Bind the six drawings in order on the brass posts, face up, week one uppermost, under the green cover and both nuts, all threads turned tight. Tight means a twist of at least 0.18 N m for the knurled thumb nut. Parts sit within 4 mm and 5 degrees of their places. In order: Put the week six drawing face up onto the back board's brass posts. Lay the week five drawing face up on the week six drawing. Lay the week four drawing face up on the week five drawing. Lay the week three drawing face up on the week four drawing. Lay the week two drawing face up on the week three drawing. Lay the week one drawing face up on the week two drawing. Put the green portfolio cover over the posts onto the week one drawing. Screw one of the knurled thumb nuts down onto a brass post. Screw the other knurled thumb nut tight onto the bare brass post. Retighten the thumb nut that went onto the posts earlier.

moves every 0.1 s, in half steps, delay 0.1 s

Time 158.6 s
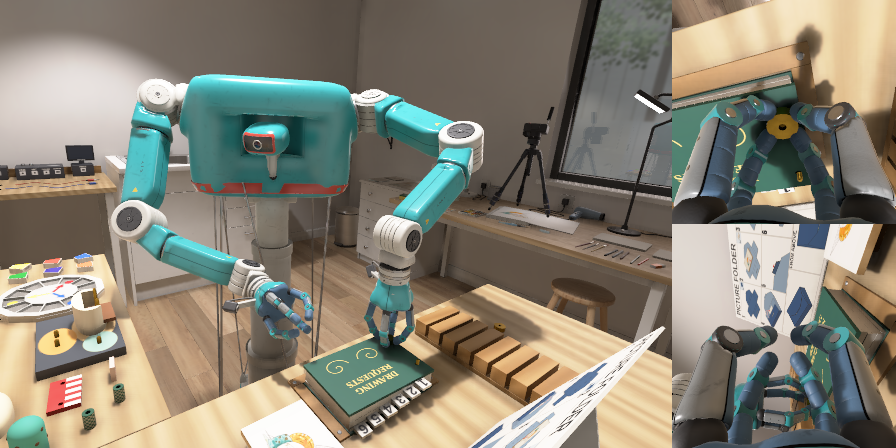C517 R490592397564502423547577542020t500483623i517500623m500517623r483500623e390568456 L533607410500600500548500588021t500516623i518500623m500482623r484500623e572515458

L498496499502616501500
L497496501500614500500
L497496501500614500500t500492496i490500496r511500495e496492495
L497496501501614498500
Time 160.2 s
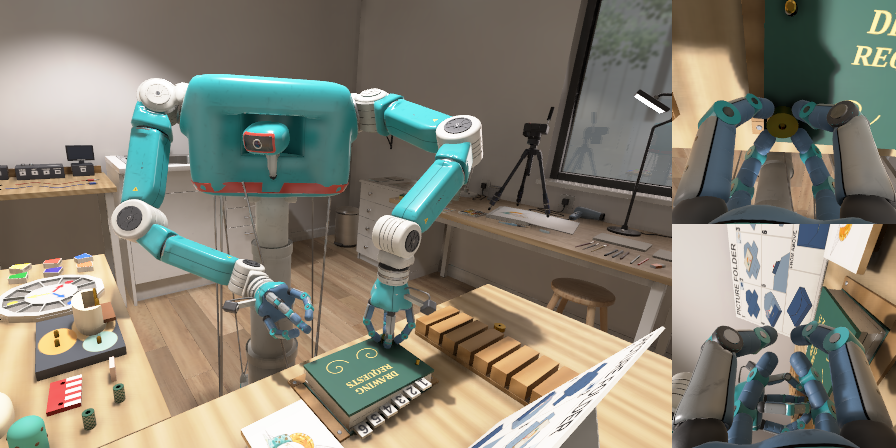C517 R490592397564502424547577542020t500483623i517500623m500517623r483500623e390568456 L533607410500600500502500400026t500519623i521500623m500480623r482500623e570513456

L500496500498384499500i503500500m500497500
L501496503498384499500e502502501
L501498503497384501500t500501500
L499498502497384501500
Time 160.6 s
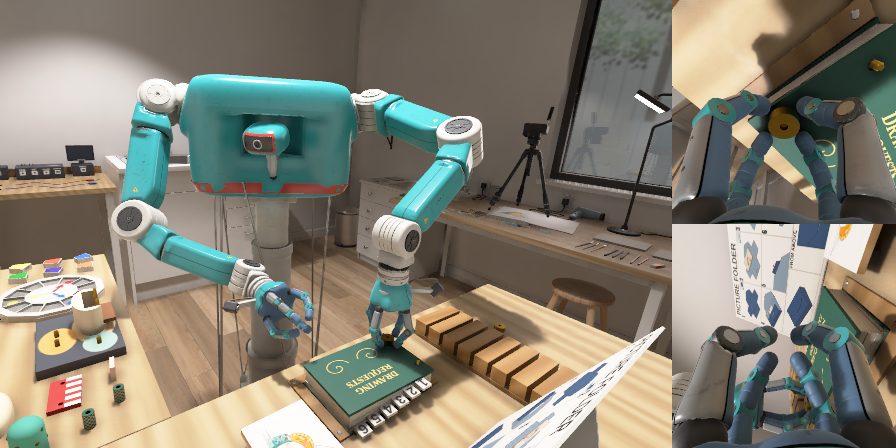C517 R490592397564502424547577542020t500483623i517500623m500517623r483500623e390568456 L533607410500600500584499447034t500524623i524500623m500476623r476500623e571513456

L499498502500384500500e501502503
L499498502500384500500
L500496500498386499500
L499498502498386499500e503504504
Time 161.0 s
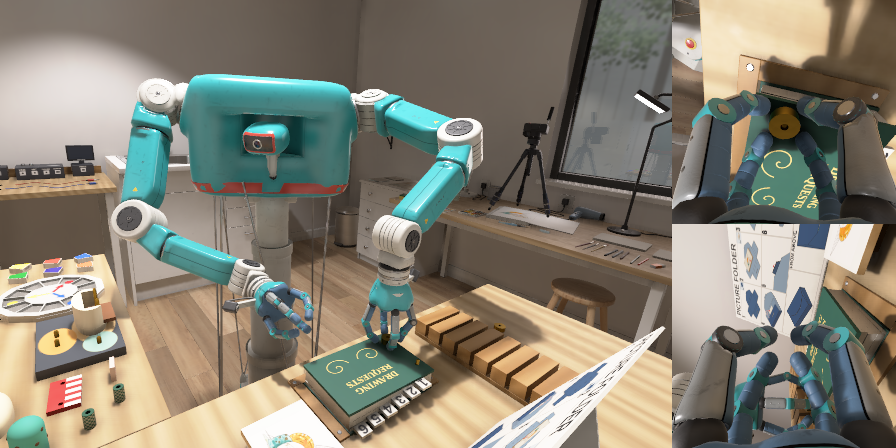C517 R490592397564502423547577542020t500483623i517500623m500517623r483500623e390568456 L533607410501600500595499531034t500524623i524500623m500476623r476500623e571514457

L499496502498384499500
L499496502499384502500e500504500
L499498502499384502500
L502498501498384499500
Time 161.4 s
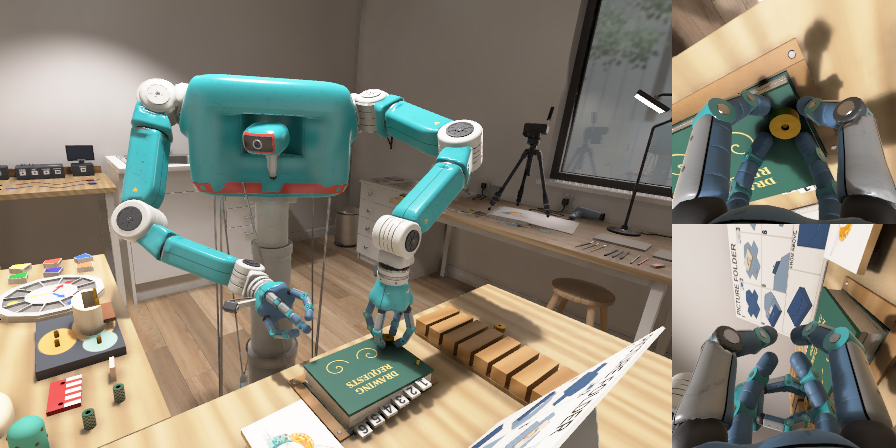C517 R490592397564502423547577542020t500483623i517500623m500517623r483500623e390568456 L533607410500600500537500593034t500524623i524500623m500476623r476500623e571515457

L499498502498384499500
L499496502498386499500e503504504
L499496502498386499500
L499498502498384499500
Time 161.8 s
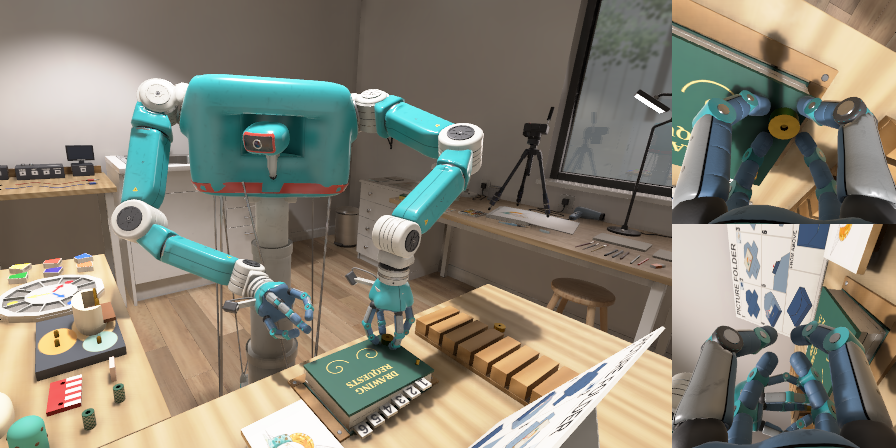C517 R490592397564502424547577542020t500483623i517500623m500517623r483500623e390568456 L533607410501600500452500588034t500524623i524500623m500476623r476500623e572517458

L501500503499384502500e503506504
L502498501497384501500
L500496500498384499500
L499496502500386500500t500497500i497500500m500502500r503500500
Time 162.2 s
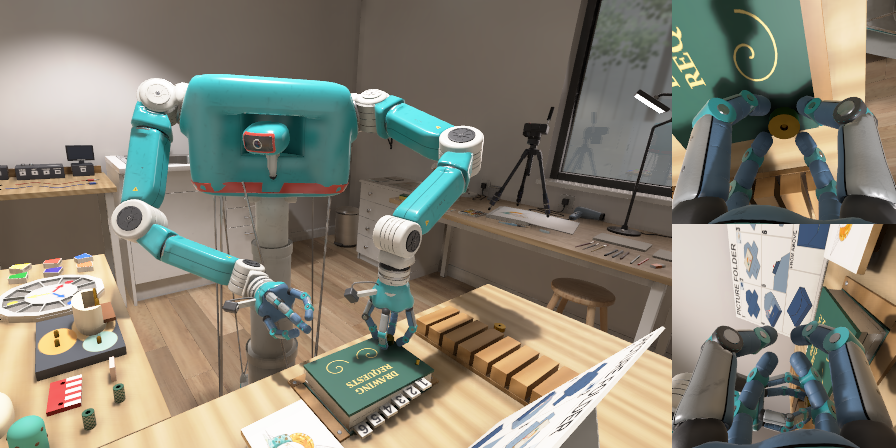C517 R490592397564502423547577542020t500483623i517500623m500517623r483500623e390568456 L533607410500600500402500519034t500524623i524500623m500476623r476500623e572519459

L499498502498384499500t500494500i495500500m500504500r505500500e501506503
L499498502498388499500i495500500r505500500
L499496502498424499500t500494500i495500500m500504500r506500500
L502498501500470500500t500494500i495500500m500504500r506500500
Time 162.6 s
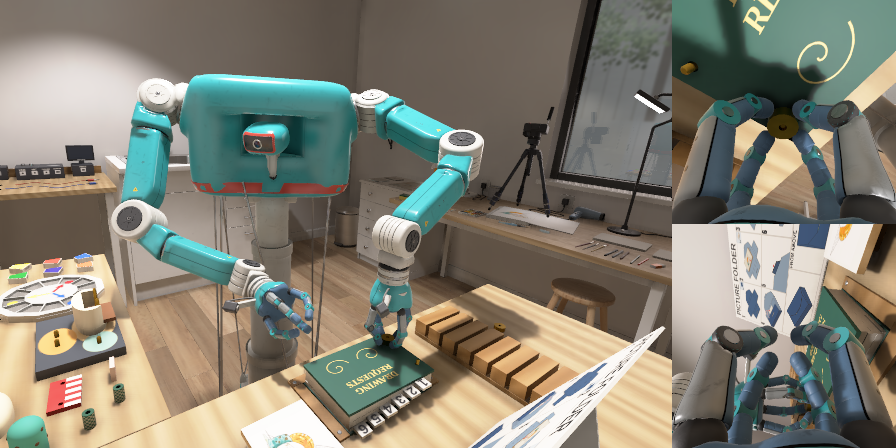C517 R490592397564502424547577542020t500483623i517500623m500517623r483500623e390568456 L533607410501600500416501446025t500518624i520500623m500480623r481500623e573520460

Lt500499500i495500500m500504501r506500500
L499498502t500497499i498500499m500501500r503500499
L501498503500504500500t500493496i491500496m500508496r509500495
L499498502500538500500t500487493i484500491m500516491r516500490
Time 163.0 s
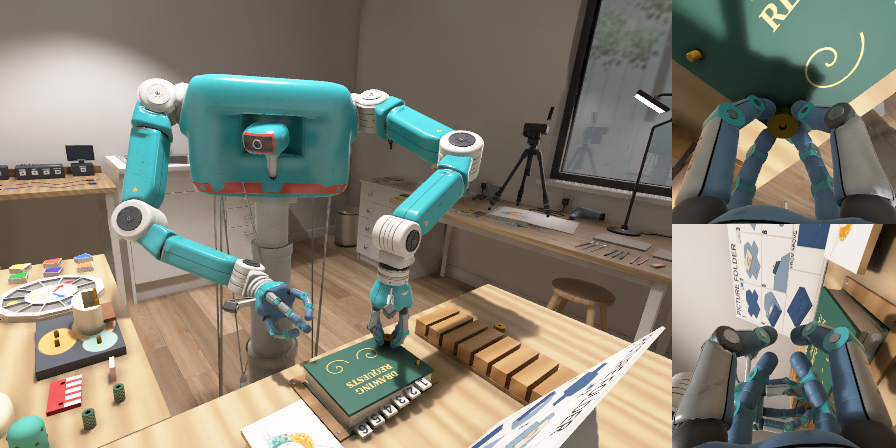C517 R490592397564502424547577542020t500483623i517500623m500517623r483500623e390568456 L533607410500600500417501444023t500517624i519500624m500481624r482500624e573521460

L499498502500580500500t500482490i476500486m500523487r523500486
L500496500500602500500m500521488e497488494
L500496500500608500500t500484491m500521488
L499496502500610500500t500485492i480500489m500519489r520500489
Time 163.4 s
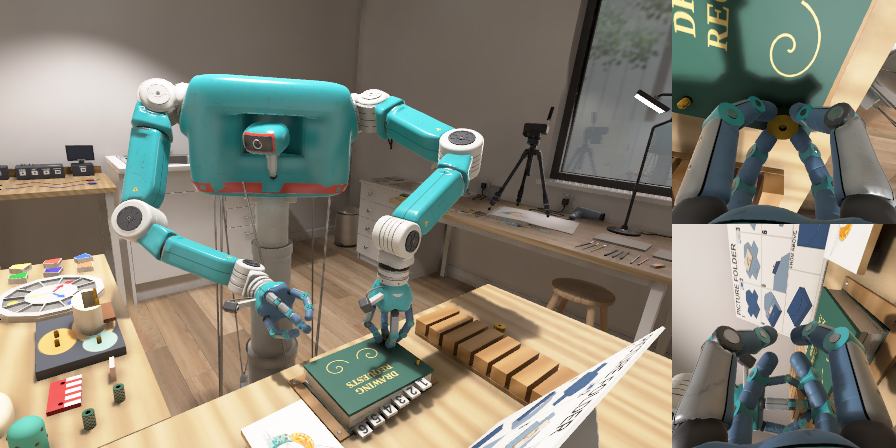C517 R490592397564502423547577542020t500483623i517500623m500517623r483500623e390568456 L533607410501600500401501512020t500516623i517500623m500482622r484500623e572519459

L499496502502610501500t500489494i485500492m500515492r516500492e497490494
L499496502502610501500
L499496502500610500500m500515493
L499496502500608500500
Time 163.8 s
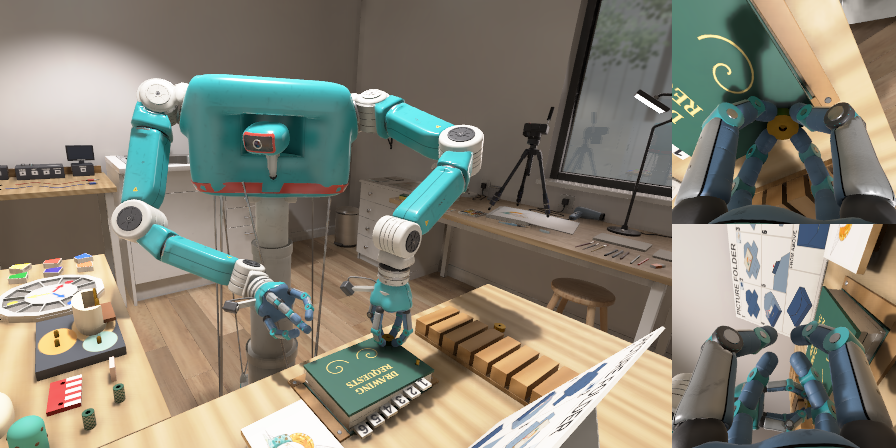C517 R490592397564502424547577542020t500483623i517500623m500517623r483500623e390568456 L533607410500600500442500582020t500516623i517500623m500482622r484500623e572517459

L499496502503608499500e493488492
L499496502503610499500
L499496502502610501500
L499496502500610500500
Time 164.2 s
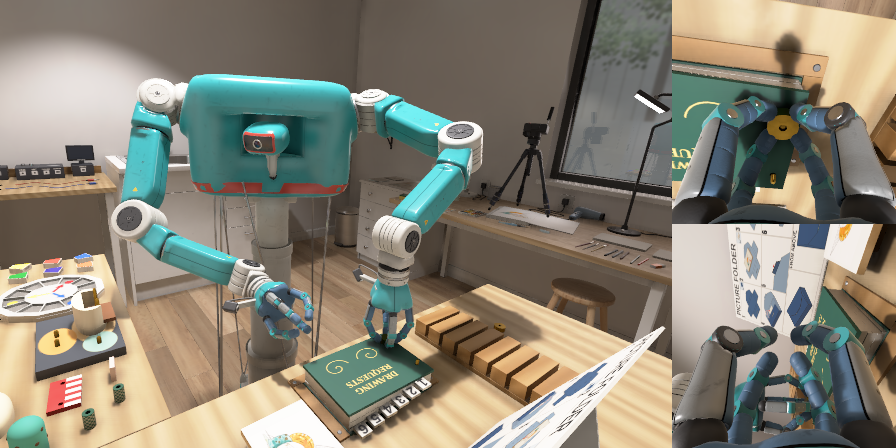C517 R490592397564502423547577542020t500483623i517500623m500517623r483500623e390568456 L533607410500600501521499598020t500516623i517500623m500482622r484500623e571516458

L501496503500610500500e499492497
L501496503502608501500
L502496501502608501500
L502496501500610500500e497494496
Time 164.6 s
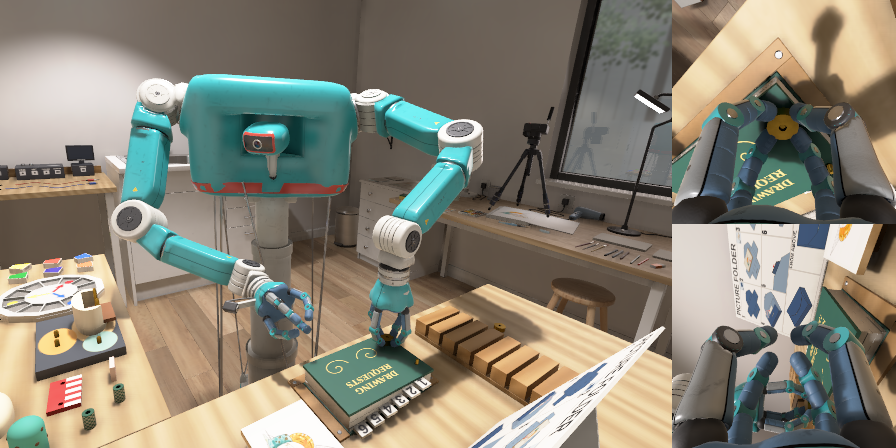C517 R490592397564502423547577542020t500483623i517500623m500517623r483500623e390568456 L533608410500600500586500551020t500516623i517500623m500482622r484500623e571515457

L502496501501610498500
L499496502501610498500
L499496502502608501500
L501496503502608501500e497492496
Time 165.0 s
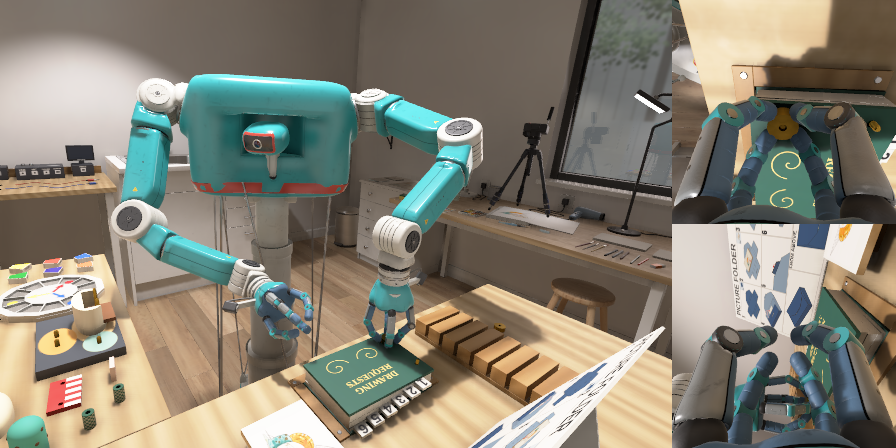C517 R490592397564502423547577542020t500483623i517500623m500517623r483500623e390568456 L533608410500600500598500480020t500516623i517500623m500482622r484500623e571514457

L501496503500610500500
L501496503501610498500t500487494i482500491m500518491r518500490
L502496501501610498500t500486493i481500490m500519490r519500490
L502496501502608501500t500485492i479500489m500521488r521500488e497494496
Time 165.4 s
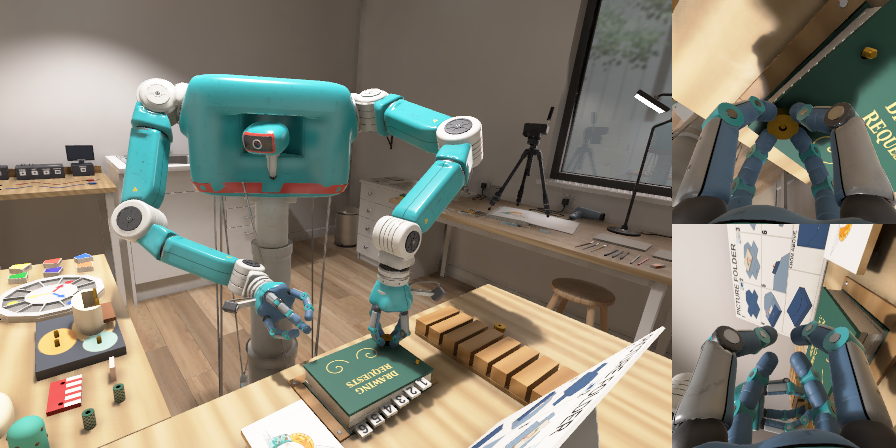C517 R490592397564502424547577542020t500483623i517500623m500517623r483500623e390568456 L533608410501600500542500409020t500516623i517500623m500482622r484500623e570513456

L502496501502608501500t500487493i481500490m500519490r519500490
L502496501500610500500t500494497i492500496m500508496r509500496
L502496501500604500500t500501500i501500500m500499500r499500500
L502496501500534500500t500502500i502500500m500498500r498500500e496496495
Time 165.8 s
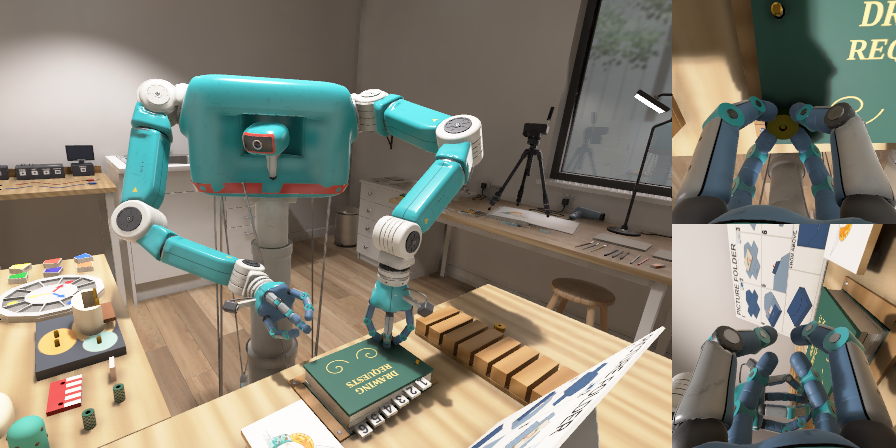C517 R490592397564502424547577542020t500483623i517500623m500517623r483500623e390568456 L533608410500600500472500404021t500516623i517500623m500482623r483500623e570512456

L502498501498444499500t500503500i503500500m500497500r497500500
L502498501498398499500t500504500i504500500m500496500r497500500
L501498503500388500500t500506500i505500500m500494500r495500500
L499498502500388500500m500497500r494500500e498502499
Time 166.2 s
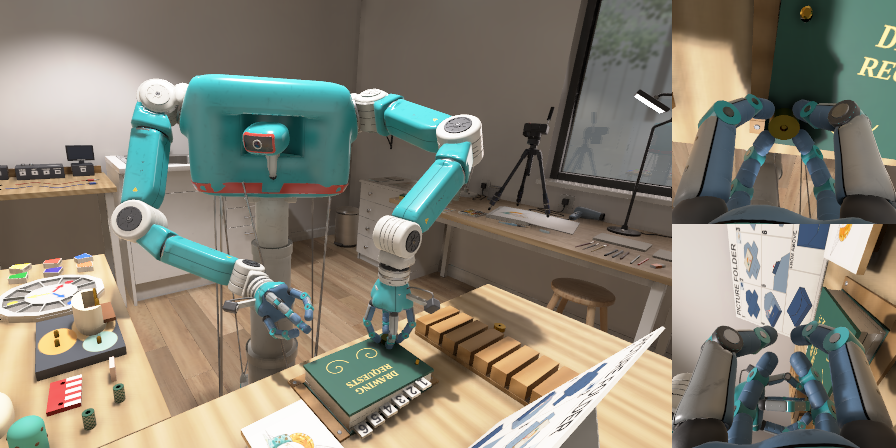C517 R490592397564502423547577542020t500483623i517500623m500517623r483500623e390568456 L533607410500600500512500401028t500520623i521500623m500478623r480500623e570512456

L499498502498388499500r494500500
L497498501498388499500
L499498502498388499500r499500500
L501498503500386500500e498502499
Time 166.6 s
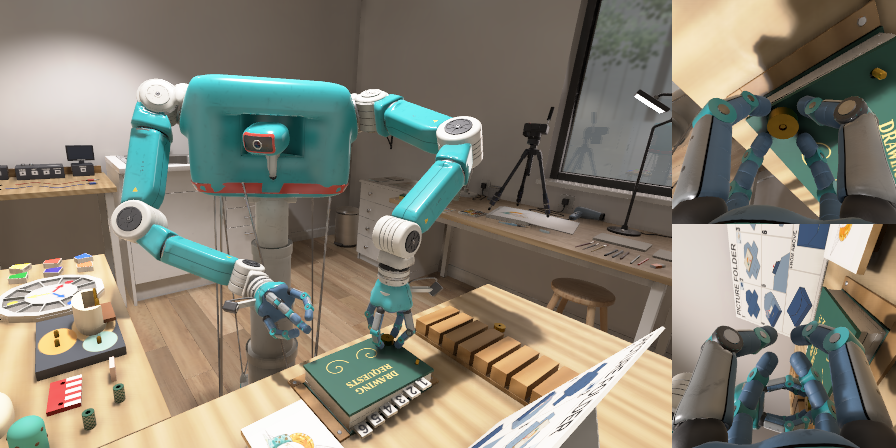C517 R490592397564502424547577542020t500483623i517500623m500517623r483500623e390568456 L533607410500600500583500444035t500524623i524500623m500476623r474500623e570513456

L499498502500386500500
L499498502498388499500
L499498502498388499500t500497500i498500500m500502500r502500500
L502496501498388499500t500495500i496500500m500504500r504500500e500502500
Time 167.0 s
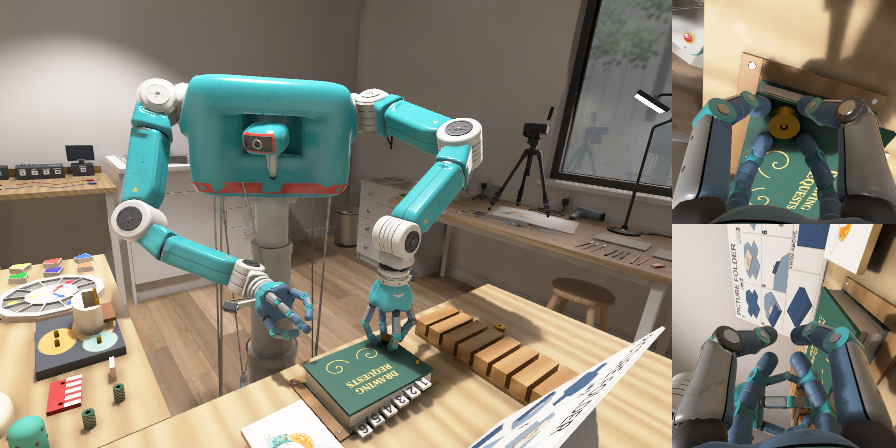C517 R490592397564502423547577542020t500483623i517500623m500517623r483500623e390568456 L533608410501600500597499526035t500524623i524500623m500476623r475500623e571514457

L500498500498390499500t500495500i496500500r504500500
L499498502500426500500t500495500i496500500m500504500r504500500
L499496502499472502500t500495500i496500500m500504500r505500500
Lt500495499i496500500m500504500
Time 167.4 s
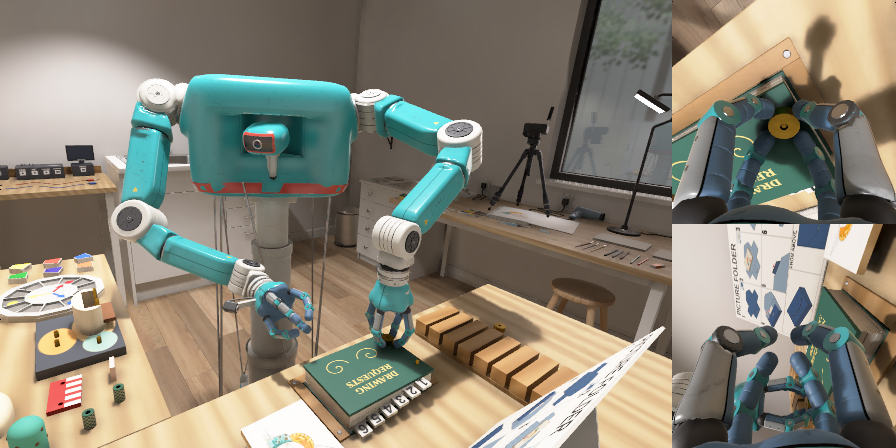C517 R490592397564502424547577542020t500483623i517500623m500517623r483500623e390568456 L533608410501600501561499579025t500519623i520500623m500480623r479500623e571515457

L499498502500500500500t500500499i498500500m500504500r505500500
L499498502500502500500t500500499i501500500m500499500r505500500
L499498502500538500500t500498500i499500500m500501500r501500500
L501498503500584500500t500492497i491500496m500508496r507500496
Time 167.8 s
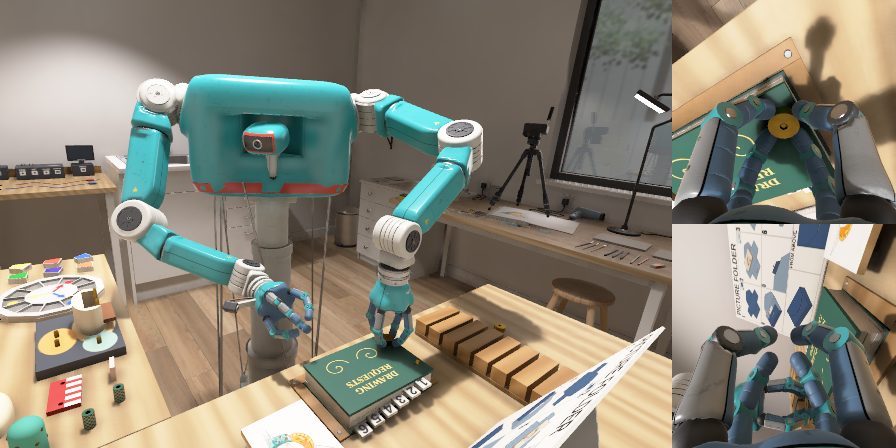C517 R490592397564502424547577542020t500483623i517500623m500517623r483500623e390568456 L533607410500600500564500577024t500519623i519500623m500481623r482500624e571515457

L501498503500608500500t500487494i482500492m500516492r514500492e497494496
L500498500503614499500t500487494i481500491m500518491r517500491
L500498500503614499500t500488494i482500491m500518491
L500496500500614500500t500488494m500518491r517500491e497494496
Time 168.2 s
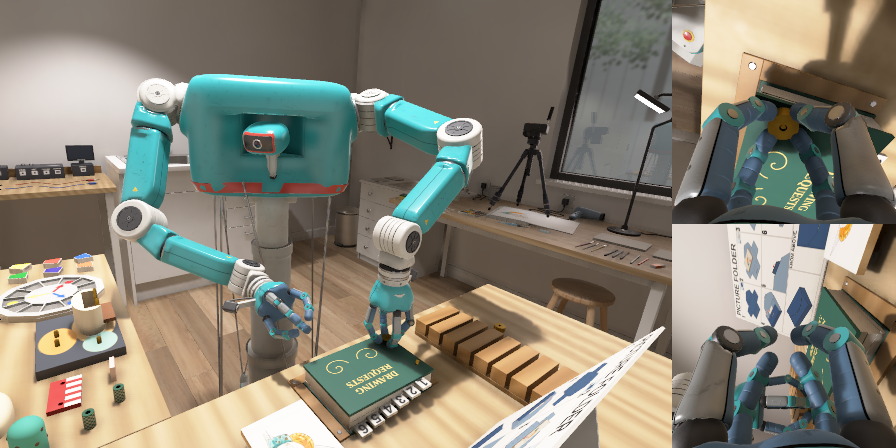C517 R490592397564502423547577542020t500483623i517500623m500517623r483500623e390568456 L533608410501600501600499507020t500516623i517500623m500483622r483500622e571514457

L500496500500614500500t500487494
L500496500500612500500t500487493i482500490m500519490
L502496501502612501500i481500490r518500491e497494496
L501496503502614501500r518500490
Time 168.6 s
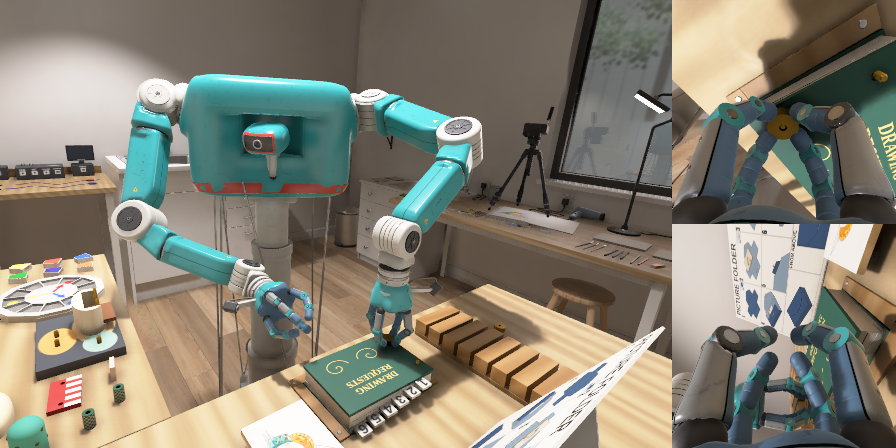C517 R490592397564502424547577542020t500483623i517500623m500517623r483500623e390568456 L533608410500600500562500422020t500516623i517500623m500483622r483500622e570513456

L499496502500614500500t500486493i480500489m500521489r520500489
L499496502500614500500t500487493i481500490m500519490r518500490
L501496503500614500500t500495498i492500497m500508497r508500497e496494495
L501496503503608499500t500501500i501500500m500499500r499500500
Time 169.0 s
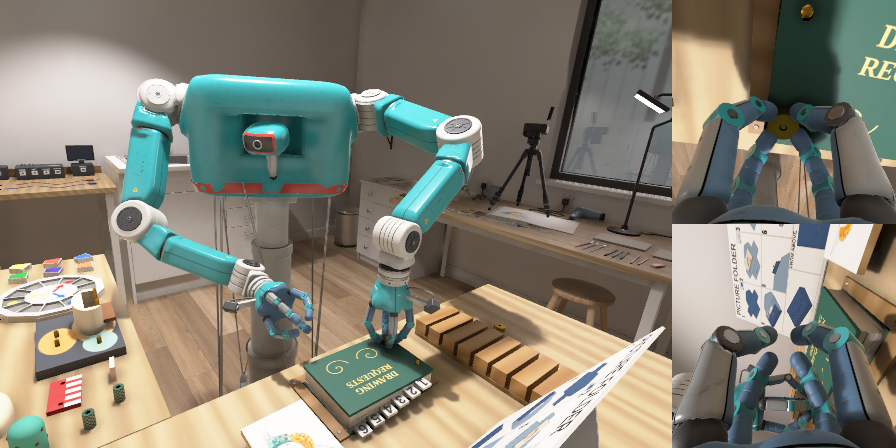C517 R490592397564502423547577542020t500483623i517500623m500517623r483500623e390568456 L533608410500600500492500400020t500516623i517500623m500483622r483500622e570513456

L502496501501538498500t500502500i502500500m500498500r498500500
L502498501500446500500t500503500i503500500m500497500r497500500
L501498503497398501500t500504500i504500500m500496500r497500500
L499498502498388499500t500506500i505500500m500495500r495500500e500500500
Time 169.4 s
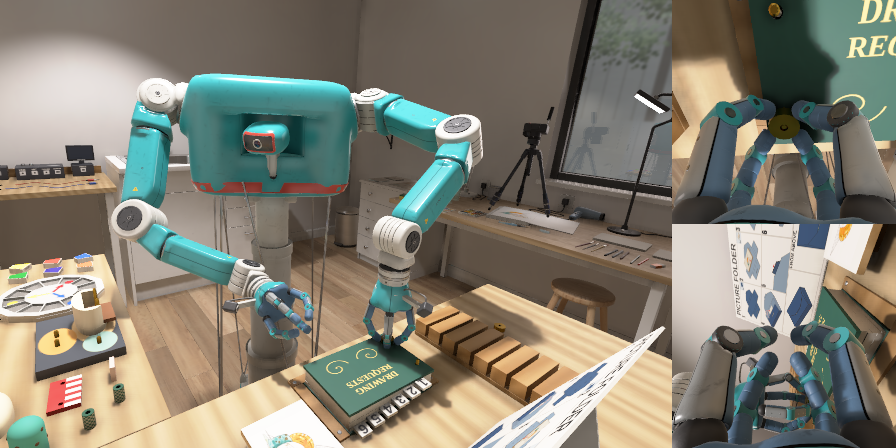C517 R490592397564502423547577542020t500483623i517500623m500517623r483500623e390568456 L533608410500600500489501401025t500519623i519500623m500480623r480500623e570512456

L499498502498388499500m500497500
L499498502498388499500t500504500m500498500r496500500
L501496503499388502500t500501500e502502501
L499496502499388502500
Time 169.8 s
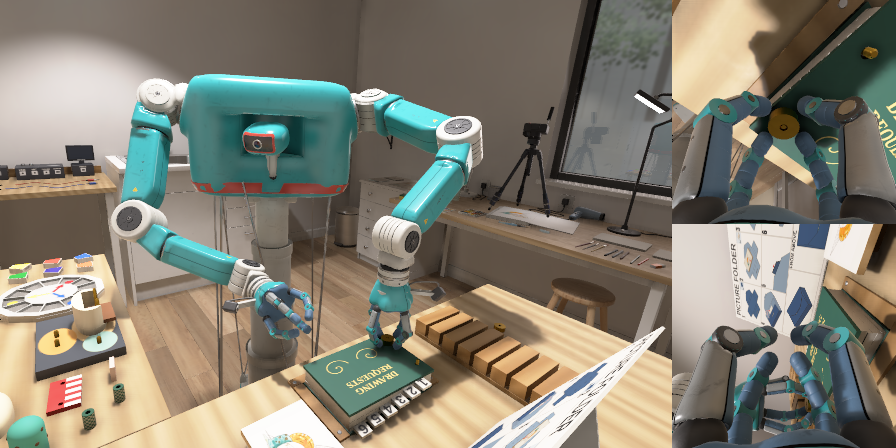C517 R490592397564502424547577542020t500483623i517500623m500517623r483500623e390568456 L533608410500600500575500434035t500525623i524500623m500476623r476500623e570513456

L499498502498388499500
L499498502498388499500
L499498502498386499500e498502499
L500498500500386500500t500497500i498500500m500502500r502500500
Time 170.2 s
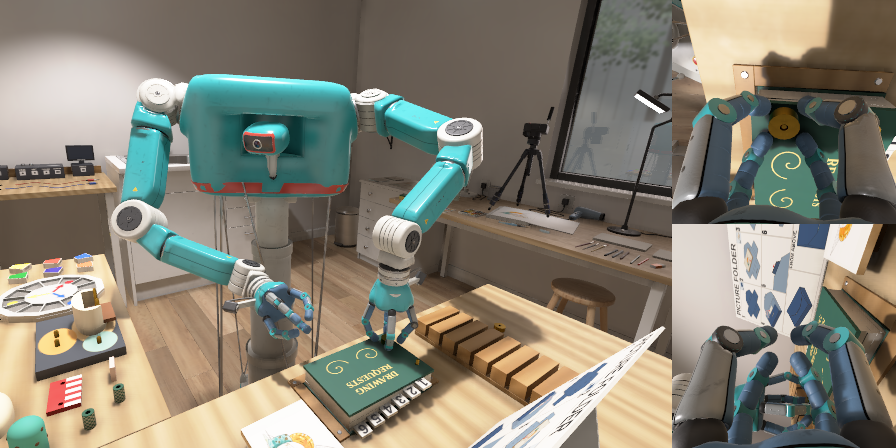C517 R490592397564502423547577542020t500483623i517500623m500517623r483500623e390568456 L533608410500600500600500503035t500524623i524500623m500476623r475500623e571514457

L500496500500388500500t500495500i495500500m500504500r504500500
L499498502498392499500t500495500
L501498503498426499500t500495500i495500500m500504500r504500500
L499498502500470500500t500495500i495500500m500504500r505500500
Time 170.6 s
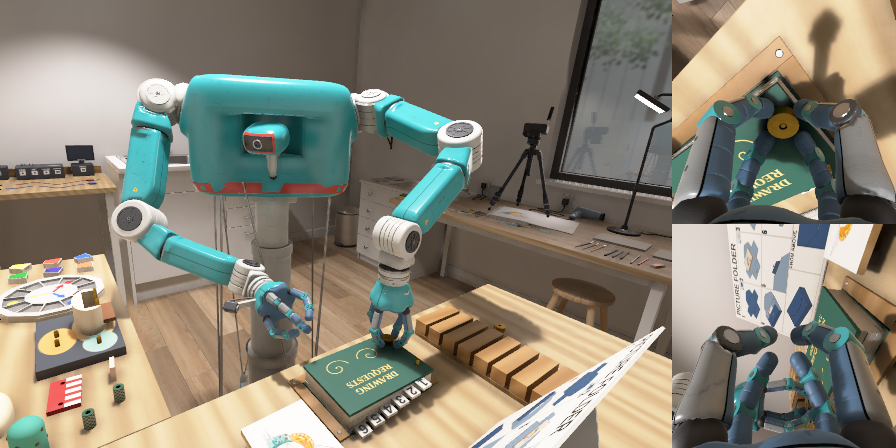C517 R490592397564502424547577542020t500483623i517500623m500517623r483500623e390568456 L533608410501600500564499577026t500519623i519500623m500480623r479500623e571515457

Lt500495500i495500500m500504500
Lt500499500i500500499m500505500r505500500
L500498500499504502500i501500500m500499500r505500500
L500498500500540500500t500493497i491500497m500507497r507500497e497490496
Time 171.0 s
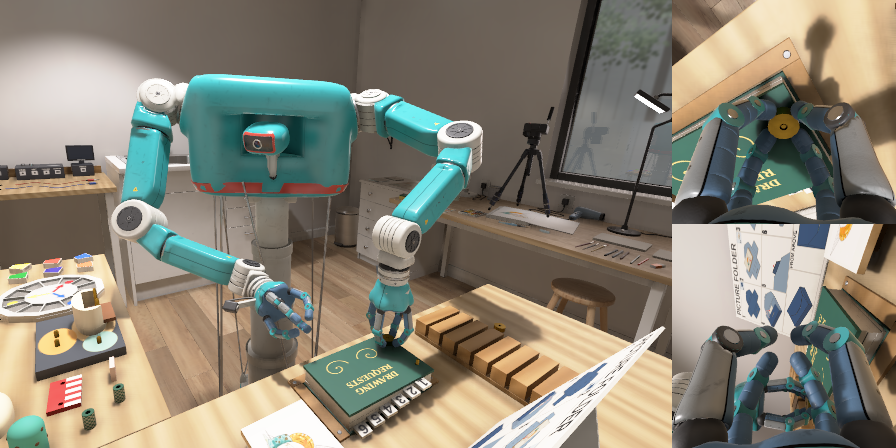C517 R490592397564502424547577542020t500483623i517500623m500517623r483500623e390568456 L533607410500600501562499578022t500518624i518500623m500482624r482500624e571515457

L501496503500584500500t500487493i482500491m500515492r514500492
L499496502500608500500t500485492i478500489m500519490r516500490
L499496502500614500500t500487493i481500490r516500491
L499494502502614501500t500486493i480500489m500520489r517500490
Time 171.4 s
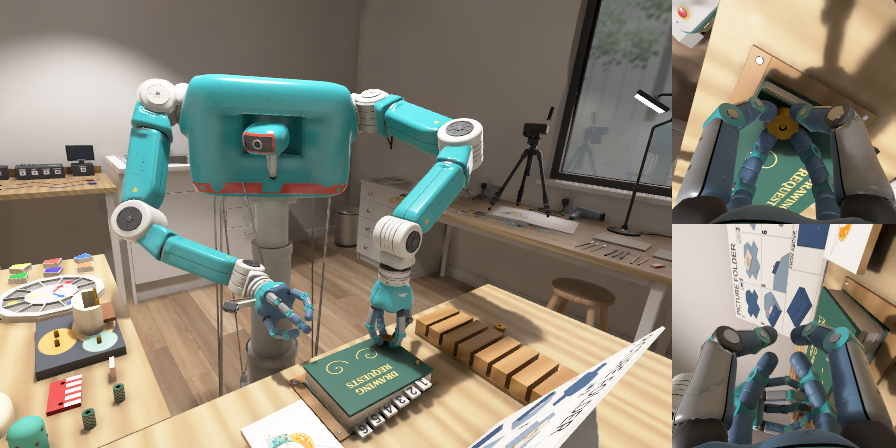C517 R490592397564502424547577542020t500483623i517500623m500517623r483500623e390568456 L533608410500600500599500516020t500516623i517500623m500482623r483500622e571514457

L499494502502612501500t500485492i478500487m500522488r519500489e497490496
L499498502498476499500t500484491i477500486m500523487r520500488
Lt500486492i476500486r519500489
Li477500487m501524487
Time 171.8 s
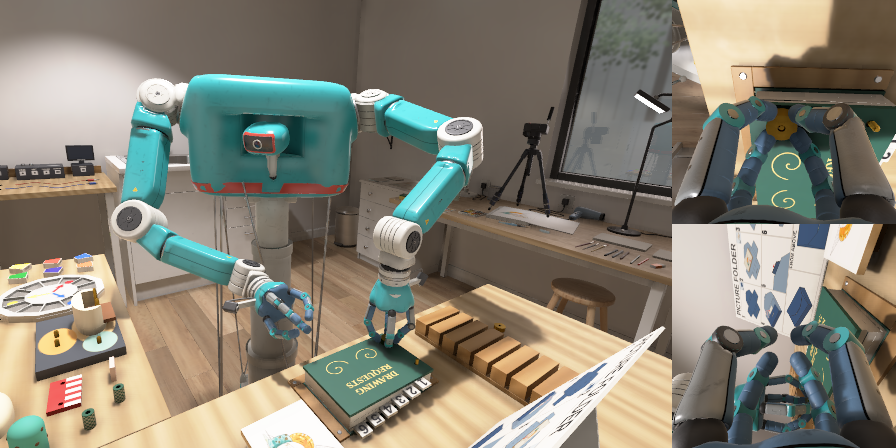C517 R490592397564502423547577542020t500483623i517500623m500517623r483500623e390568456 L533608410500600500600500503019t500514623i517500623m500482623r484500622e571514457

hold
hold
L500494500500516500500t500483490i473499483m501528483r523499486
L500492500500534500500t500481488i470499479m501531479r526499482
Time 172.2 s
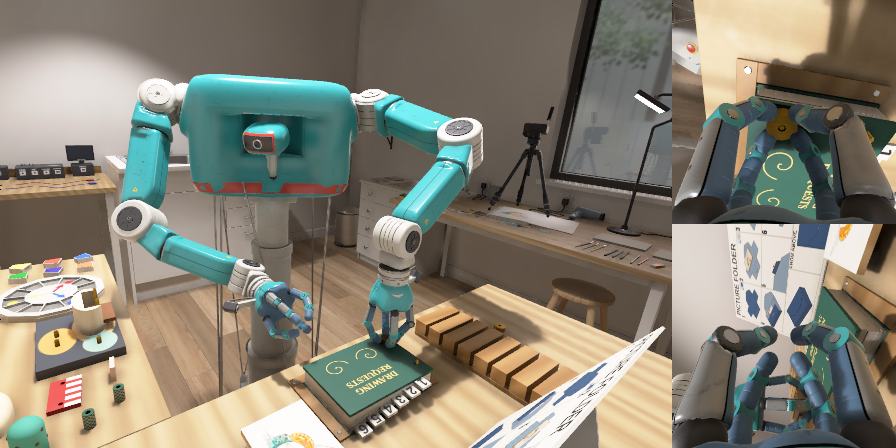C517 R490592397564502423547577542020t500483623i517500623m500517623r483500623e390568456 L533608410500600500600500503019t500514623i517500623m500482623r484500622e571514457

L500492500500540500500t500480488i469499479m501532478r527499482
L499494502500536500500i469499479m501532479r527499482
L499494502500522500500i469499479m501532479r527499482
hold
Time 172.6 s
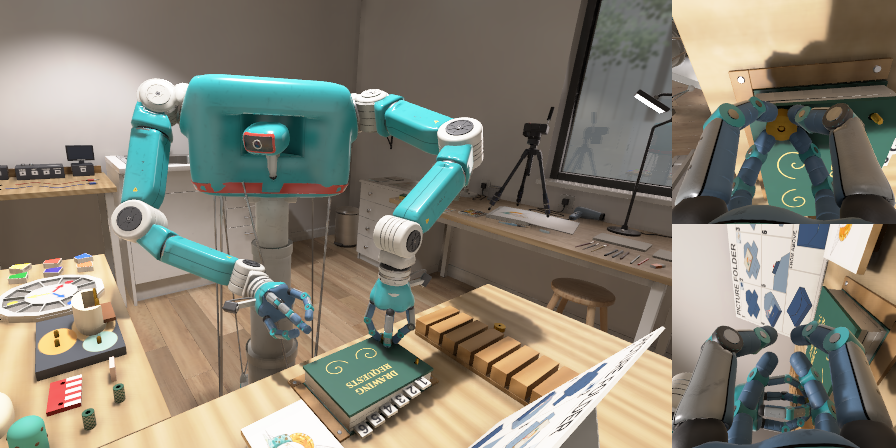C517 R490592397564502424547577542020t500483623i517500623m500517623r483500623e390568456 L533607410500600500597500476019t500514622i516500623m500481623r484500622e571514457

Li469499479m501532478r527499482
Li469499479m501532478r527498482
L499496502500502500500i469498479m501532478r527498482
L499496502500512500500i469498479m501532478r527498482
L499496502500524500500i469498479m501532478r527498482
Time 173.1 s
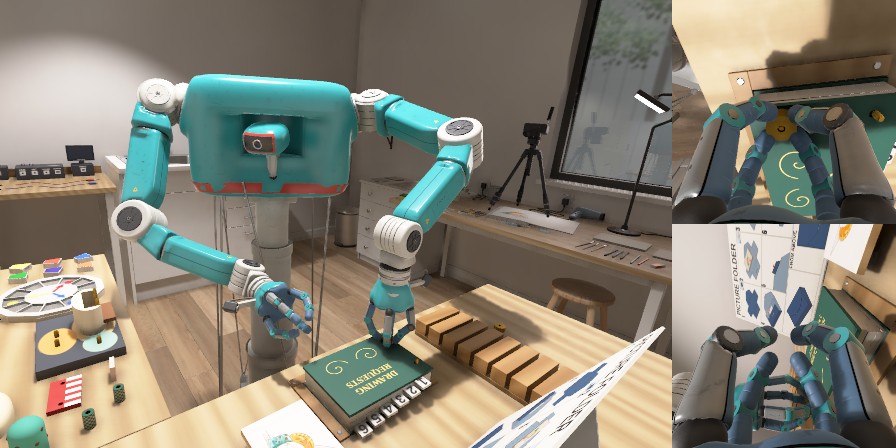C517 R490592397564502423547577542020t500483623i517500623m500517623r483500623e390568456 L533607410500600501597500474019t500514622i516500623m500481623r484500622e571514457

L500494500500528500500i469498479m502532478r527498482
L500494500500528500500t500481488i469498479m502532478r527498482
Li469498479m502532478r527497482
L499494502498506499500i469497479m502532478r527497483
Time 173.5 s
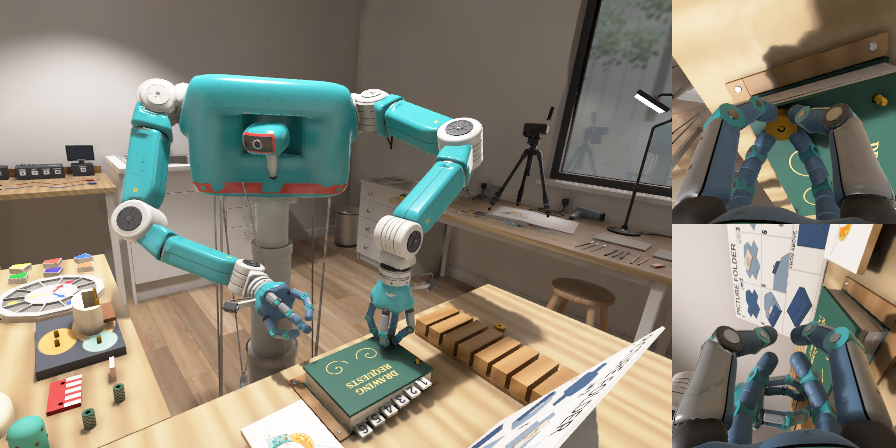C517 R490592397564502423547577542020t500483623i517500623m500517623r483500623e390568456 L533607410500600501590500456019t500514622i516500623m500481623r484500622e571514457

Li469497479m502532478r527497483
Li469497479m502532478r527497482
Li469497479m502532478r527497482
L499496502499502502500t501482489i469497479m502532478r527497482
L499496502500514500500i469497479m502532478r527497482
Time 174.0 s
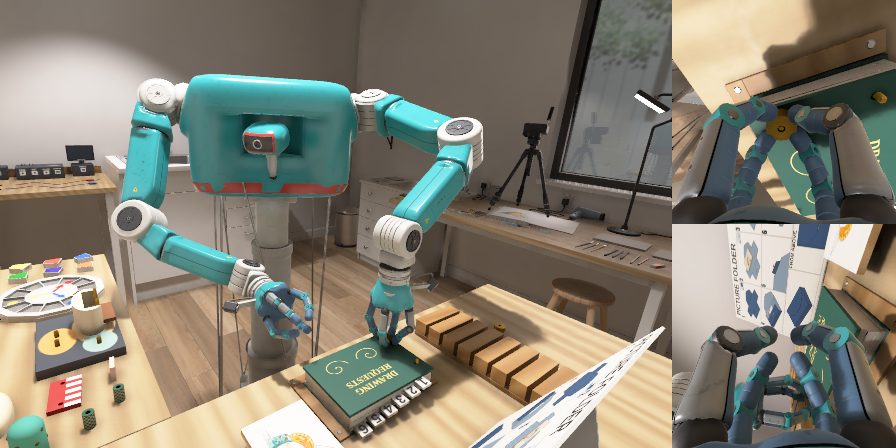C517 R490592397564502424547577542020t500483623i517500623m500517623r483500623e390568456 L533607410500600500589500454019t500514622i516500623m500481623r484500622e571514457

L499496502500526500500i469497479m502532478r527497482
L499494502500532500500i469497478m502533477r527496482
L499494502500530500500i469496478m502533477r526496482
L499494502500520500500i469496479m502533477r525496483
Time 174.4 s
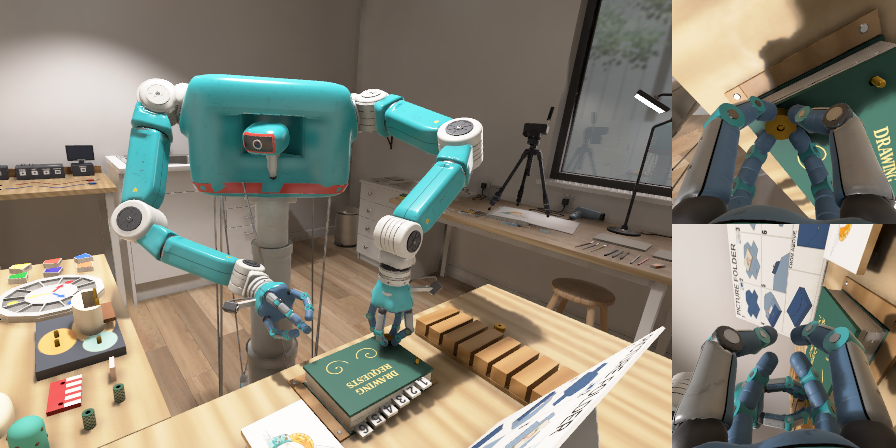C517 R490592397564502423547577542020t500483623i517500623m500517623r483500623e390568456 L533607410500600500578500437019t500514622i517500623m500481623r485500622e571514457

Li468496478m502533477r526496483
L499496502i468496478m502533477r526496483
Li469496478m502533477r526496483
Lt500487493i475498485m502526484r521498488
Lt500495498i491499496m501510496r508499497
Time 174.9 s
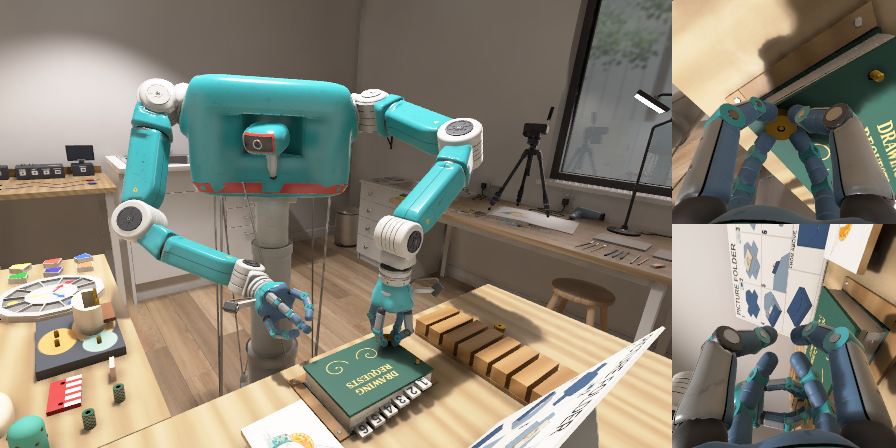C517 R490592397564502424547577542020t500483623i517500623m500517623r483500623e390568456 L533607410500600500576500435020t500514622i517500623m500480623r484500623e571514457

L498494503t500501500i501500500m500499500r499500500
Lt500502500i502500500m500498500r498500500
Lt500503500i503500500m500498500r497500500
Lt500504499i503500499m500497499r496500499
Lt500512500i510500499m500491499r490500500
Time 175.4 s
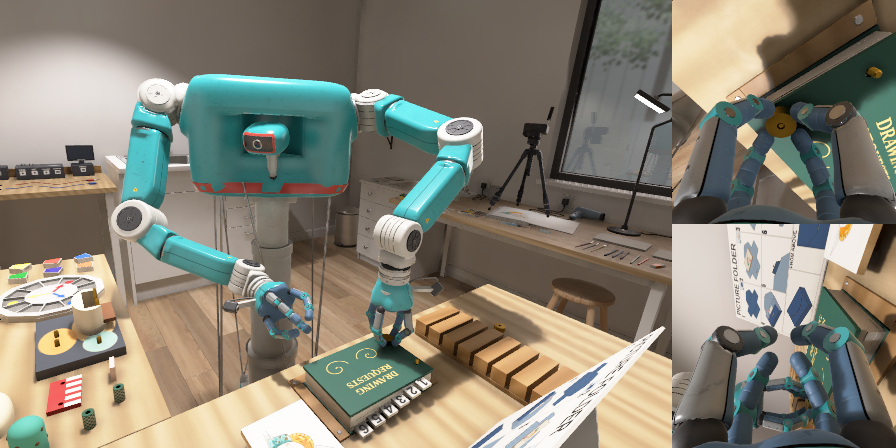C517 R490592397564502423547577542020t500483623i517500623m500517623r483500623e390568456 L533607410500600500575500434026t500517623i520500623m500478623r481500623e571514457

Li509500500m500493500
Li507500500m500495500
hold
Lr498500500
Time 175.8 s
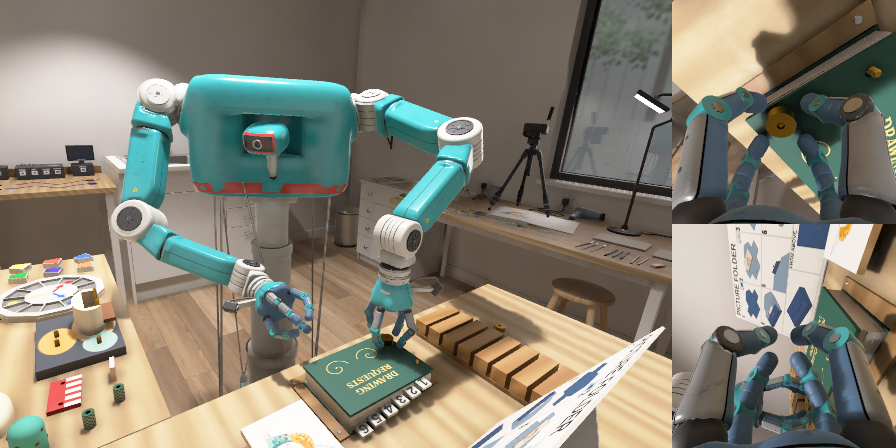C517 R490592397564502423547577542020t500483623i517500623m500517623r483500623e390568456 L533607410500600500575500434043t500528623i528500623m500471623r473500623e571514457

hold
L498494503
L498478503
L498464503
L501464503e507474499
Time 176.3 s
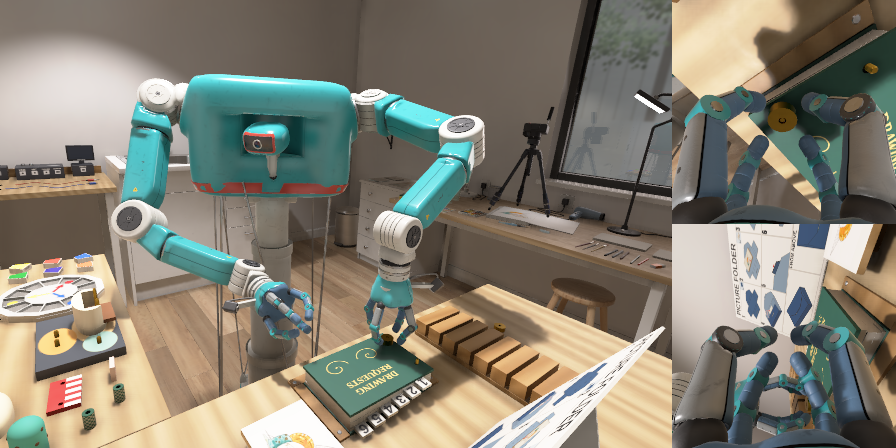C517 R490592397564502424547577542020t500483623i517500623m500517623r483500623e390568456 L533604410500600500575500434044t500528623i529500623m500471623r471500623e572512457

L503468502500498500500
L515456506498486499500
L534448512497470501500
L567468519496446503500
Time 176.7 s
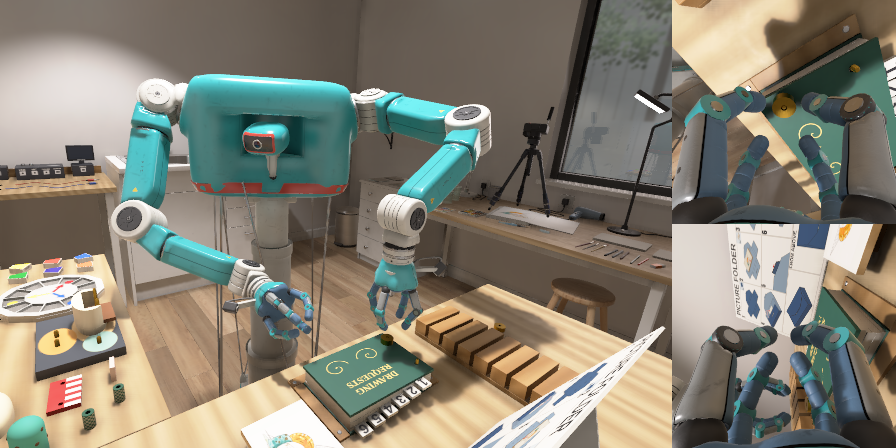C517 R490592397564502424547577542020t500483623i517500623m500517623r483500623e390568456 L535595411500600499580499440044t500528623i529500623m500471623r471500623e575506458

L595496528496424503500
L606518532496416503500e556496559
L605526533495414504500e548500557
L604524535496416503500e545502559
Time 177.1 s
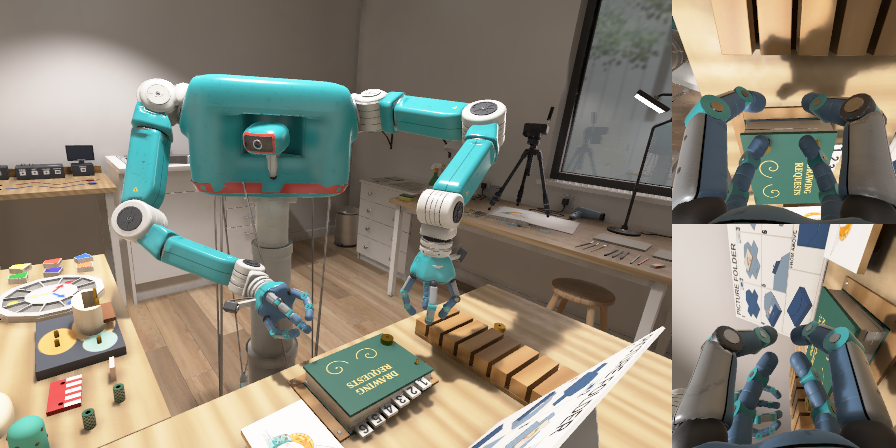C517 R490592397564502424547577542020t500483623i517500623m500517623r483500623e390568456 L556596417499600496600500493044t500528623i529500623m500471623r471500623e587503469

L606518536498418503500e540502556
L605510538500418504500e534496553
L606504541503420504500e528494548
L603496541503422502500
